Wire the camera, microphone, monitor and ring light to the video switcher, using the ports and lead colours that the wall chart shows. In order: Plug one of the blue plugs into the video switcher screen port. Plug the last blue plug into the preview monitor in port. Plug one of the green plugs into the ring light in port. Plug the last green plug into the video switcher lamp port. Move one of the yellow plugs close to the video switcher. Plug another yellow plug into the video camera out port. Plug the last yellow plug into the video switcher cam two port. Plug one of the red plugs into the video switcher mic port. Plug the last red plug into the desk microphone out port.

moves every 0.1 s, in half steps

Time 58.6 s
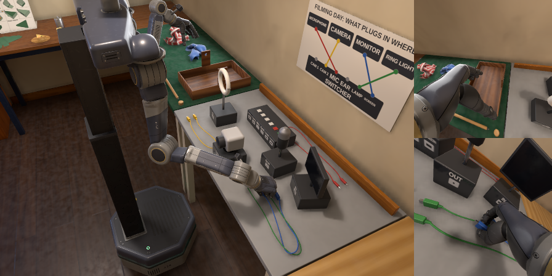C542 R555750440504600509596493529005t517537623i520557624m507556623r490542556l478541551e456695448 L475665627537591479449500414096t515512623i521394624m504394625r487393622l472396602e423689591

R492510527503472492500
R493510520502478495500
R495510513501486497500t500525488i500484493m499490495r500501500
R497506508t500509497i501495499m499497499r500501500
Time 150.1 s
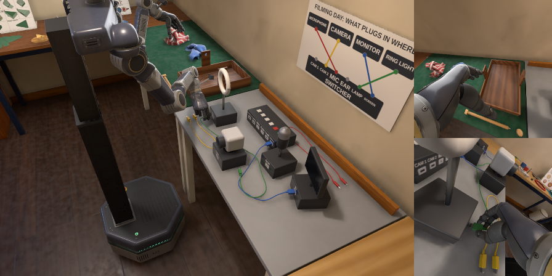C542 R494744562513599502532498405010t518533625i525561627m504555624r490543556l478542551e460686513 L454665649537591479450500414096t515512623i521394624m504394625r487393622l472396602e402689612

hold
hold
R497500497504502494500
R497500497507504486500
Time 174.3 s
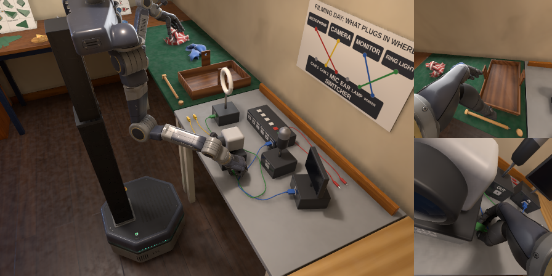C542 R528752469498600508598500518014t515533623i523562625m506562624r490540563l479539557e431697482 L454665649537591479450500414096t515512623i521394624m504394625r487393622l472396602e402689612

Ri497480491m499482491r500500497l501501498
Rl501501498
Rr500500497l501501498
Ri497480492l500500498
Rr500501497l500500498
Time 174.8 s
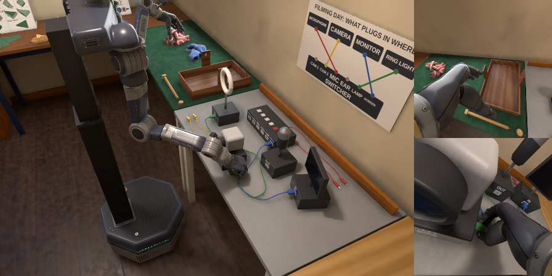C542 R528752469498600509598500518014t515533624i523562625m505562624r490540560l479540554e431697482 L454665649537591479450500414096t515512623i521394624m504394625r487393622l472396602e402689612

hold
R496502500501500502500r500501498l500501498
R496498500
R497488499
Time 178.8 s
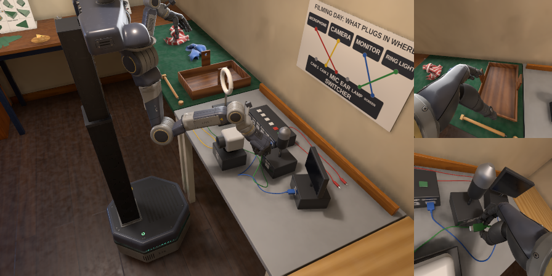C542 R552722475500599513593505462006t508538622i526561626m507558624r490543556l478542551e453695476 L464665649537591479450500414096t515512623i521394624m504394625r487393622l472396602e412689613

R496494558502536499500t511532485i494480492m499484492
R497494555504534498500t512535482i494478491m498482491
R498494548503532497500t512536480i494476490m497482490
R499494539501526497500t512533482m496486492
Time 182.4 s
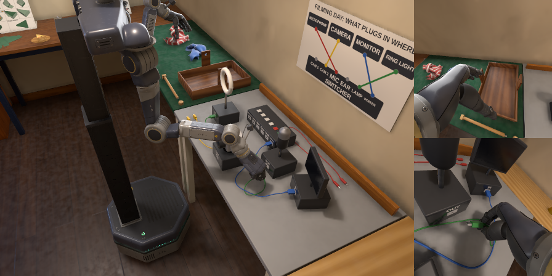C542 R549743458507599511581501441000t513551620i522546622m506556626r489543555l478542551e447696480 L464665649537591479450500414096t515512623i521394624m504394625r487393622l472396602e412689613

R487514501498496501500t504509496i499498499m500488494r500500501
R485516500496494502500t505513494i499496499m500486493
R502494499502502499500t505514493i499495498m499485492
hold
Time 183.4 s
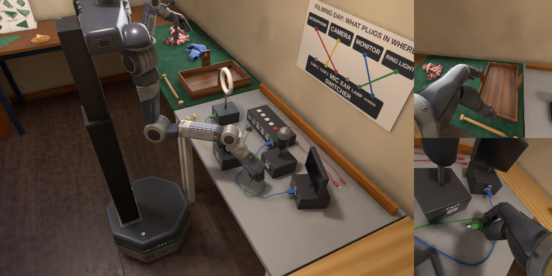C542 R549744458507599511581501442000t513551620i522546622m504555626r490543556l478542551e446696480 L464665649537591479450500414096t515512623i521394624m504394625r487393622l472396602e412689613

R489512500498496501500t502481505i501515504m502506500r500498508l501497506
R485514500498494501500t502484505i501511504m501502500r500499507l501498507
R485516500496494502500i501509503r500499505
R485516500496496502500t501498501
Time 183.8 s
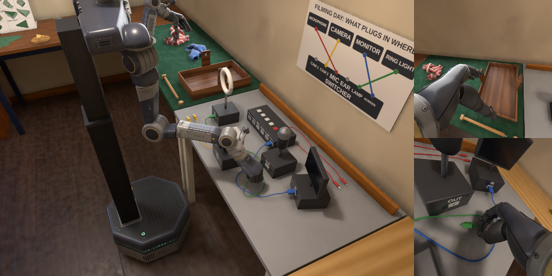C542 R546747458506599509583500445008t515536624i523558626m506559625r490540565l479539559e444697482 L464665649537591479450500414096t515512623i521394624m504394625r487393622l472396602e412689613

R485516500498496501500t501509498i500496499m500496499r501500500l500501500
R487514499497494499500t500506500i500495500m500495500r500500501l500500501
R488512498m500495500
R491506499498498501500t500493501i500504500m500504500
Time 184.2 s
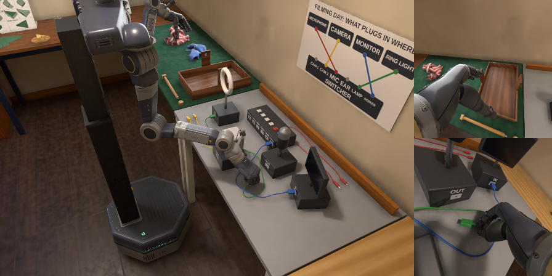C542 R544750458505600508585499448000t515540625i524555626m506555626r490540566l479539560e442697483 L464665649537591479450500414096t515512623i521394624m504394625r487393622l472396602e412689613

R496502500t500492500i500506500m500506500
Ri500506500m500506500r500500499
Rt500498500i500502500m500502500
Rt500496500i500505500m500504500
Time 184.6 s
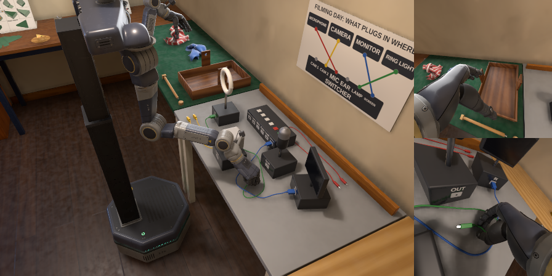C542 R543751458505600507585500448013t515533625i524560625m506560625r490540566l479539560e441697483 L464665649537591479450500414096t515512623i521394624m504394625r487393622l472396602e412689613

Rt500496500i500505500m500505500
hold
hold
hold
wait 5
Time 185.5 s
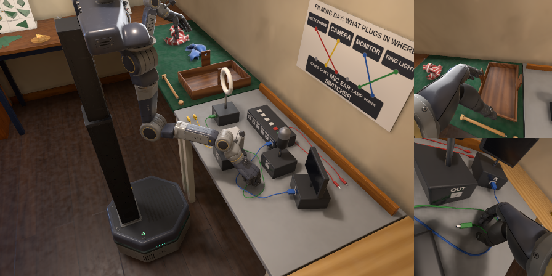C542 R543751458505600507585500448022t515529625i524565625m506565625r490540566l479539560e441697483 L464665649537591479450500414096t515512623i521394624m504394625r487393622l472396602e412689613

R497486499
R498474501500498500500
R500474504500488500500
R500482511502478499500
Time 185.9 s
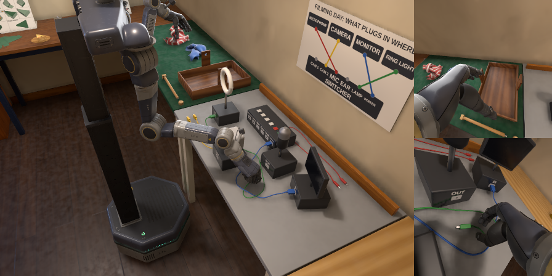C542 R544747458504600507587500451022t515529625i524565625m506565625r490540566l479539560e441697483 L464665649537591479450500414096t515512623i521394624m504394625r487393622l472396602e412689613

R502488514502472499500
R503494518502468499500
R505496517504466498500
R503498518504464498500
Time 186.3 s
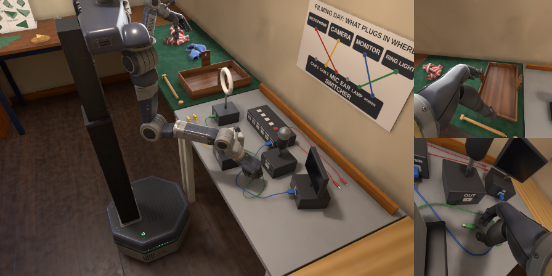C542 R544745462503599510596500473022t515529625i524565625m506565625r490540566l479539560e442697482 L464665649537591479450500414096t515512623i521394624m504394625r487393622l472396602e412689613

R503498518502464499500
R503498518502466499500
R502498514502472499500
R501500513502478499500
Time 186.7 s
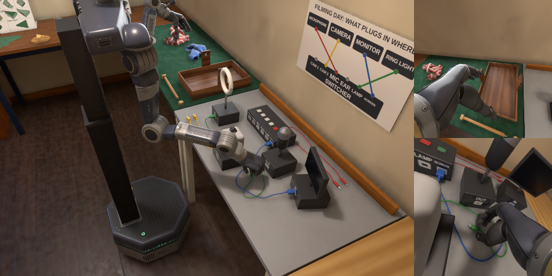C542 R545745466501599511600500498022t515529625i524565625m506565625r490540566l479539560e445697480 L464665649537591479450500414096t515512623i521394624m504394625r487393622l472396602e412689613

R500498506502488499500
hold
hold
hold
hold
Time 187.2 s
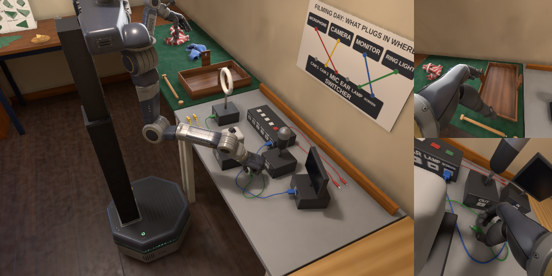C542 R546745467500599512600499503022t515529625i524565625m506565625r490540566l479539560e445696479 L464665649537591479450500414096t515512623i521394624m504394625r487393622l472396602e412689613

R498510501
R498520501
hold
R497502499500500500500
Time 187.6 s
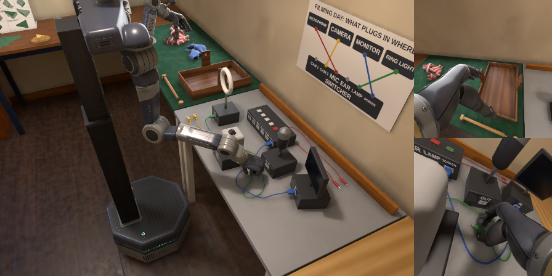C542 R546748467500599512600500503022t515529625i524565625m506565625r490540566l479539560e445696479 L464665649537591479450500414096t515512623i521394624m504394625r487393622l472396602e412689613

R496500500
R493500499
R493498499
R493498499
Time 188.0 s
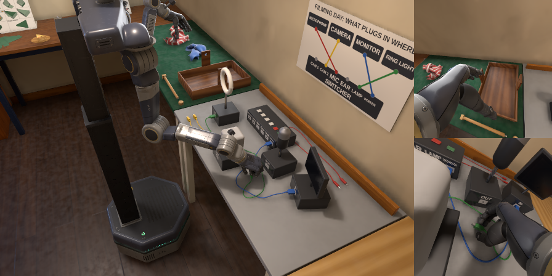C542 R545748467500599512600500503022t515529625i524565625m506565625r490540566l479539560e445697480 L464665649537591479450500414096t515512623i521394624m504394625r487393622l472396602e412689613

hold
R494498500
R494498500
R493498499
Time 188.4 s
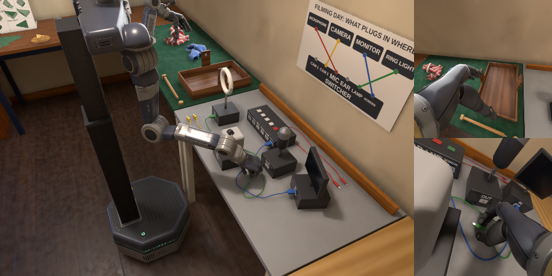C542 R544748467500599512600500503022t515529625i524565625m506565625r490540566l479539560e444697480 L464665649537591479450500414096t515512623i521394624m504394625r487393622l472396602e412689613

R493498499
R493500499
R493500499
R494498500
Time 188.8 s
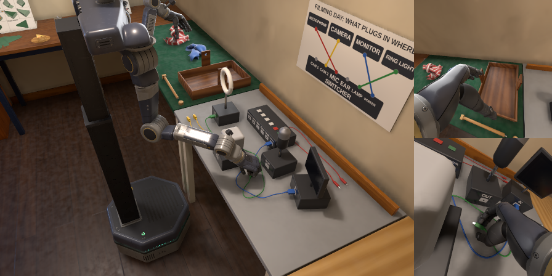C542 R542748467500599512600500503022t515529625i524565625m506565625r490540566l479539560e443697481 L464665649537591479450500414096t515512623i521394624m504394625r487393622l472396602e412689613

R494498500
R491498499
R491500499
R489500500
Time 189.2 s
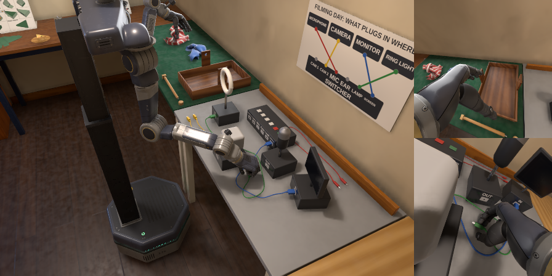C542 R541748467500599512600500503022t515529625i524565625m506565625r490540566l479539560e442697482 L464665649537591479450500414096t515512623i521394624m504394625r487393622l472396602e412689613

R488500498
R487502499
R488502498
R491502499
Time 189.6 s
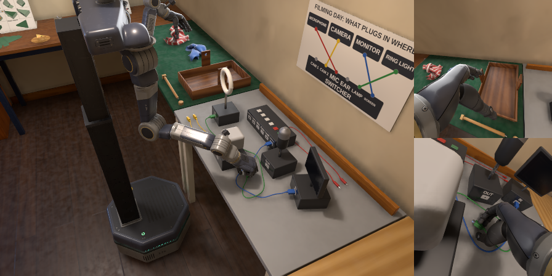C542 R539748467500599512600500503022t515529625i524565625m506565625r490540566l479539560e441697484 L464665649537591479450500414096t515512623i521394624m504394625r487393622l472396602e412689613

hold
hold
hold
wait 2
R497500499
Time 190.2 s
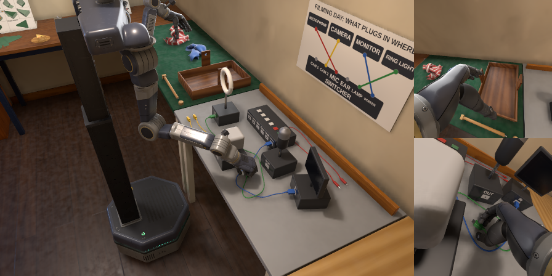C542 R539748467500599512600500503022t515529625i524565625m506565625r490540566l479539560e440697484 L464665649537591479450500414096t515512623i521394624m504394625r487393622l472396602e412689613

hold
hold
hold
hold
hold
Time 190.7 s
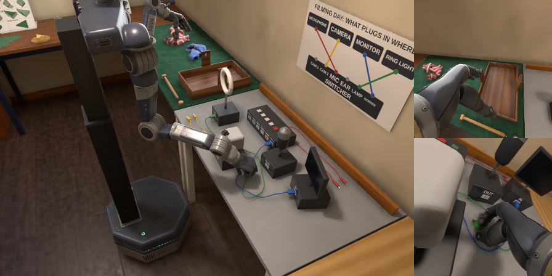C542 R538748467500599512600500503022t515529625i524565625m506565625r490540566l479539560e440697484 L464665649537591479450500414096t515512623i521394624m504394625r487393622l472396602e412689613

hold
R501500502499506513500t500504500i500498500m500498500
R502498506496512528500t500507500i500495500m500495500
R505498507497516534500i500495500
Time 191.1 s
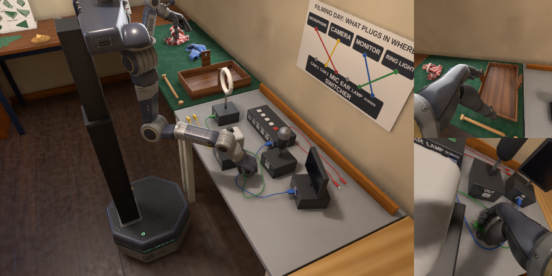C542 R538748468487599511599513497014t515533625i524562625m506562625r490540566l479539560e443697481 L464665649537591479450500414096t515512623i521394624m504394625r487393622l472396602e412689613

R506498504498516531500t500505500i500495500m500495500
R508498503498510522500t501504499i500498500m500499500l500500499e538490467
R511498500499502513500t501514496i499494498m500494498r500501498l500501498
R514498497501500508500t502522491i498490496m499490496r500500497l501500497
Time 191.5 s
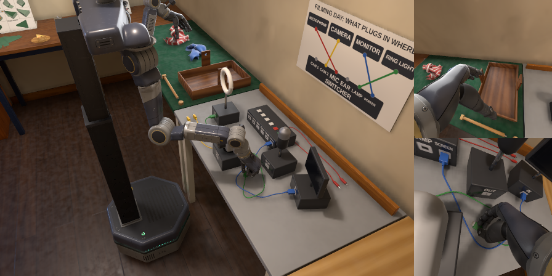C542 R540748468473596511596528491000t516543623i523556624m506556624r490540565l478539559e452695475 L464665649537591479450500414096t515512623i521394624m504394625r487393622l472396602e412689613

R514500498500500506500t502519492m499491496r500500498l501500498
R512502497499500498500t501507496i499496498m500497498
R510502498500500489500t500493502i500502501m500504501r500500502l500500501
R510504498500500489500t500484503i501508501m501510502l500500502
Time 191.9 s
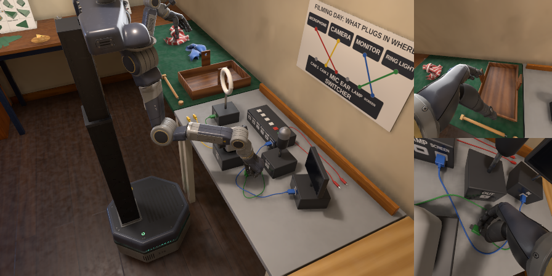C542 R543749468475596511596526491000t515544622i523556624m506556623r490540564l479539558e454694473 L464665649537591479450500414096t515512623i521394624m504394625r487393622l472396602e412689613

R510504498499500492500t499484503r500500502
R506504500i501506501
Rm500502501
hold
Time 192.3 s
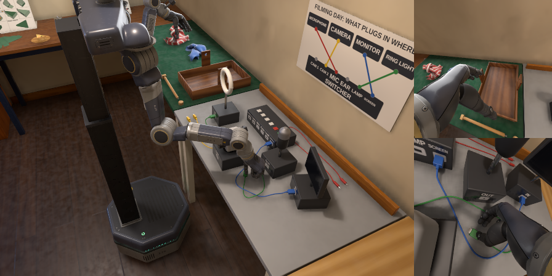C542 R545750468478597511597523491018t515530624i524564626m507564625r490540566l479539559e454694473 L464665649537591479450500414096t515512623i521394624m504394625r487393622l472396602e412689613

hold
R488496503503506490500t500498501i500502500m500502500
R479494506503512481500
R474498506505508481500
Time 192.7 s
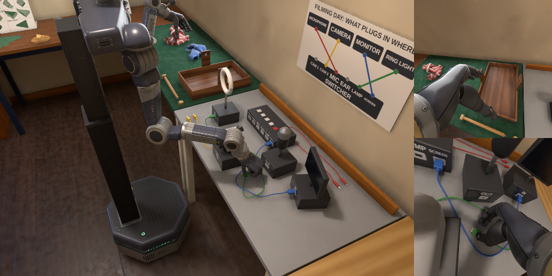C542 R543749469487598514598515486022t514529625i524565626m507565625r490540566l479539559e449696477 L464665649537591479450500414096t515512623i521394624m504394625r487393622l472396602e412689613

R477502503504504483500
R484506502501504480500
R490510502497504477500
R496514500498502484500
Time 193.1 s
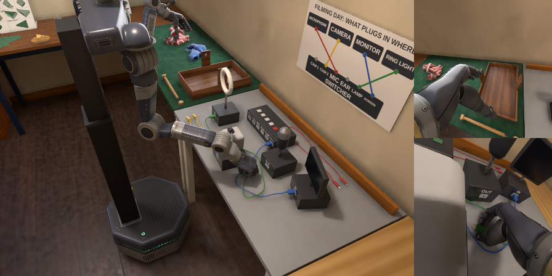C542 R540751469502599514599501484022t514528625i524566626m507566625r490540566l479539559e439697485 L464665649537591479450500414096t515512623i521394624m504394625r487393622l472396602e412689613

R497514497499500492500
hold
R497510499500500500500
Rt500499500
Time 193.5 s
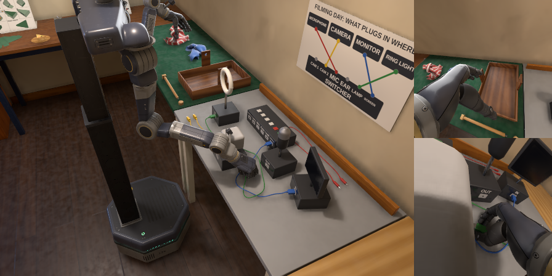C542 R541751469505599513599498484022t515528625i524566626m507565625r490540566l479539559e438697486 L463665649537591479450500414096t515512623i521394624m504394625r487393622l472396602e412689613

Rt500499499
Rt499499499
Rm499501501
Rm499502501
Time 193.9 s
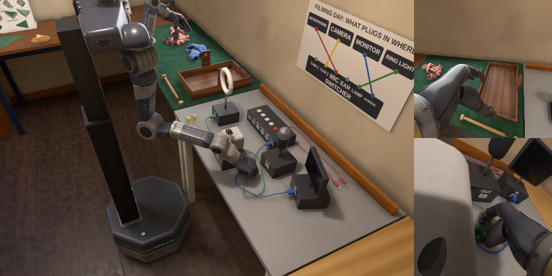C542 R541751469505599513599497484023t515527624i524566626m506564625r490540566l479539559e438697486 L464665649537591479450500414096t515512623i521394624m504394625r487393622l472396602e412689613

R496510502499500503500t499501500
R496510502495500504500t500501500i500499500m500501501
R496510502494500507500t501510498i499494498m500496499r500500499l500500499
Rt502524492i498487496m500489496r500500497l500500498
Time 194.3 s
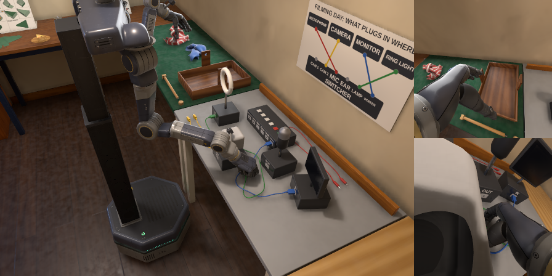C542 R541752469503600509599499484017t515531623i524563625m506563624r490540565l479539559e438697486 L464665649537591479450500414096t515512623i521394624m504394625r487393622l472396602e412689613

Rt504535484i497482493m499483492l501500497
R496508500t504535483i497481493m499483493r500500497
Rr500500497l501501497
hold
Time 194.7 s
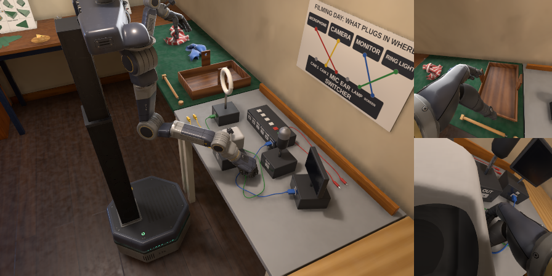C542 R541752469503600509599499484014t515533623i522562625m505562623r490540561l479540555e438697485 L464665649537591479450500414096t515512623i521394624m504394625r487393622l472396602e412689613

Rr500500497l500500498
Rt504534483r500501497l500500498
hold
hold
R496504500r500501498l500501498
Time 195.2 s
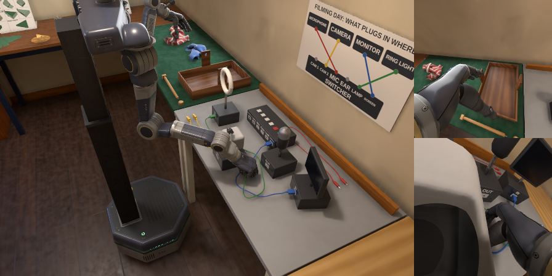C542 R541752469503600509599499484014t515533623i522562625m505561623r490541558l479540553e438697485 L464665649537591479450500414096t515512623i521394624m504394625r487393622l472396602e412689613

R496498500
R497484499
R503466501501502502500t503531485i499482493m500485493r499501499l500501499
R509452505501508502500t502524490i499486495m501489495
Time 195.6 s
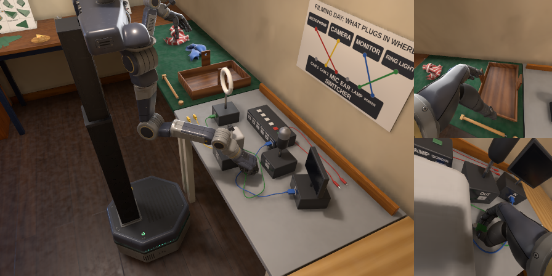C542 R541747469501600510598500482014t515533623i524562625m505562624r490542556l478541551e439697485 L464665649537591479450500414096t515512623i521394624m504394625r487393622l472396602e412689613

R515444511503514503500t502523491m501489496r499502499
R526440517505522507500i498487496
R533440523507528508500
R534446531507532508500t502526489i498487495m499488494
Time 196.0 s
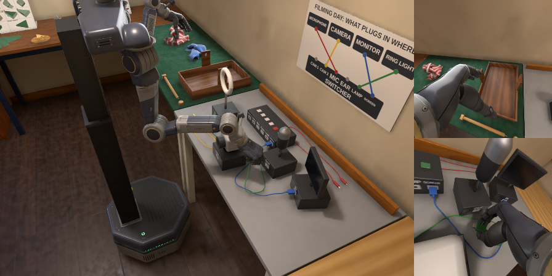C542 R547734474499599514593506465015t515532623i524561625m507562624r490543555l478542551e445697481 L464665649537591479450500414096t515512623i521394624m504394625r487393622l472396602e412689613

R532454537507534506500t503530487i497485494m499486493
R526466548505536502500t504534484i497483493m498484492
R518478560503536501500t504535483i497482493
R512488571499536498500m499484492
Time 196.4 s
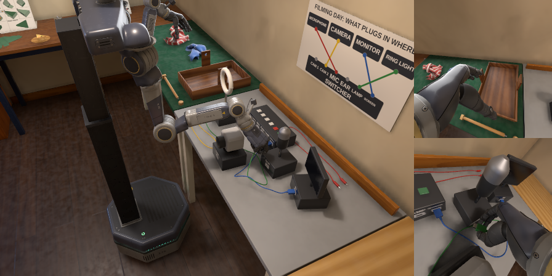C542 R553728486501599517581509441014t514532623i522561625m505561624r490543555l478542551e454695479 L464665649537591479450500414096t515512623i521394624m504394625r487393622l472396602e412689613

R509496576497538497500
R508508579497538497500e551486507
R512518577497536497500
R515532574495536498500
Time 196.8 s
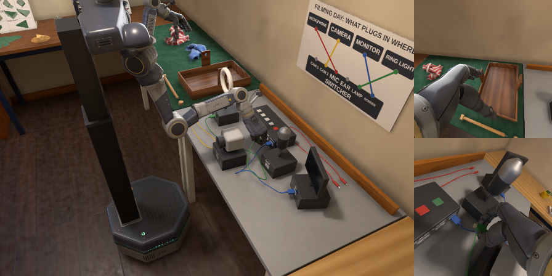C542 R556731503508599512561505421014t514533623i522561625m506562624r490543555l478542551e464692481 L464665649537591479450500414096t515512623i521394624m504394625r487393622l472396602e412689613

R518544575495534498500
R518550566495530498500
R518550555495526498500
R513536538497520499500
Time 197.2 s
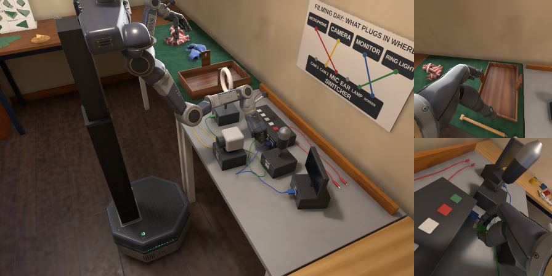C542 R561742516511599505543500410014t514533623i522561625m506562624r490543555l478542551e478686491 L464665649537591479450500414096t515512623i521394624m504394625r487393622l472396602e412689613

R507522523500512500500
R499510509500506500500
R496502502t504529487i499486494m499487494
Rt504524490i500488495m499489495
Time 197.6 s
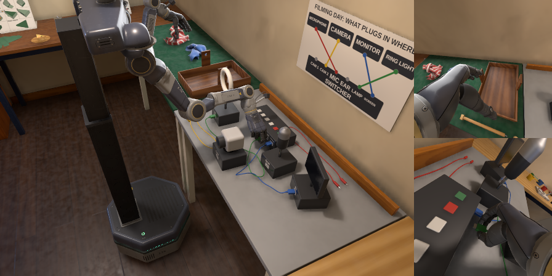C542 R561744518511599504539499408014t514532623i522561625m506562624r490543555l478542551e481683495 L464665649537591479450500414096t515512623i521394624m504394625r487393622l472396602e412689612

hold
Ri499488496
hold
R499498498
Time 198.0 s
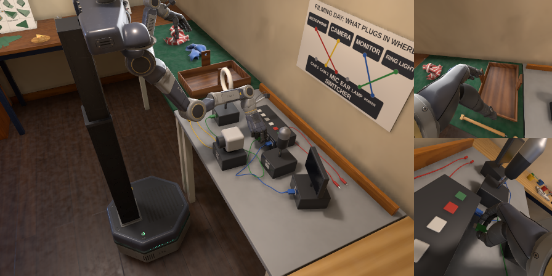C542 R561744519511599504539500408014t515532623i524562625m506562624r490543555l478542551e481683495 L464665649537591479450500414096t515512623i521394624m504394625r487393622l472396602e412689612

hold
hold
hold
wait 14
R503500501502502495500
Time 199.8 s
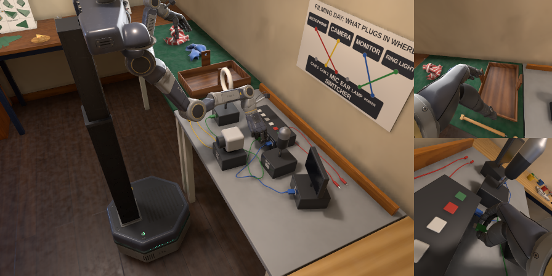C542 R561744518511599504539500408014t515532623i524562625m506562624r490543555l478542551e481683495 L464665649537591479450500414096t515512623i521394624m504394625r487393622l472396602e412689612

R509500505504504490500
R509500505505504487500
R509498505505504487500
R509498505
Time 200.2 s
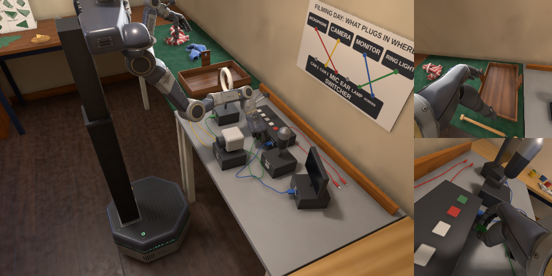C542 R564744520520598507536500407014t515532623i524562625m506562624r490543555l478542551e481684495 L464665649537591479450500414096t515512623i521394624m504394625r487393622l472396602e412689612

R509500505500502496500
R508500503501504497500
R511498506502508495500t503527489i498486495m500486494
R514496507503512492500t505531486i498484494m500484493
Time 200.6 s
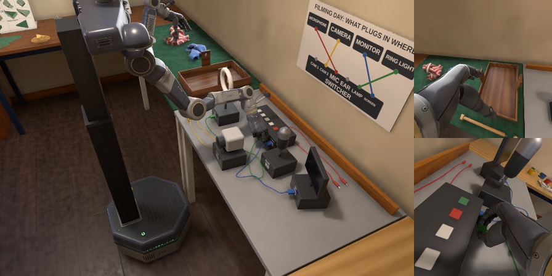C542 R565744520522597507532499405014t513533623i523561625m506562624r490543555l478542551e482683497 L463665649537591479450500414096t515512623i521394624m504394625r487393622l472396602e412689612

R516496508503514490500t507534483i497482492m500482491
R516496508503514492500i497483493
R516494508503510492500t510534483
R514494507t513533484
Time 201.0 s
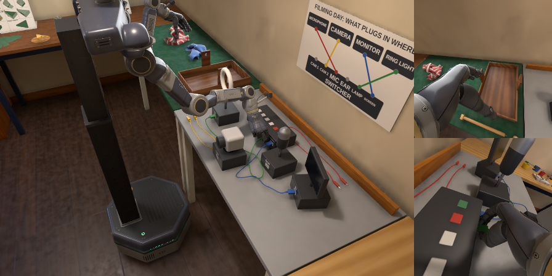C542 R567745521527596505522499402013t509534622i523560624m508562624r490543555l478542551e484680500 L464665649537591479450500414096t515512623i521394624m504394625r487393622l472396602e412689612

R509492507501500497500
R509492507
Rt514534484m497481490
hold
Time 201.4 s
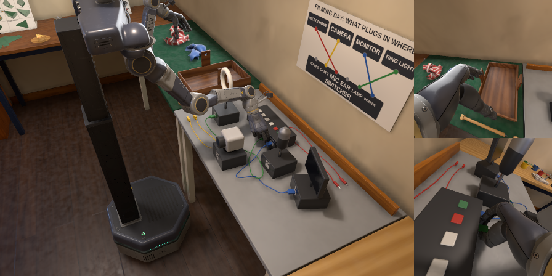C542 R567745521527596505521499402013t509533622i523560624m508563624r490543555l478542551e485680501 L463665649537591479450500414096t515512623i521394624m504394625r487393622l472396602e412689613

hold
R506494504
R503496501t510527489i498487495m498485493
R501498497500500500500t503510497i499495498m499495498
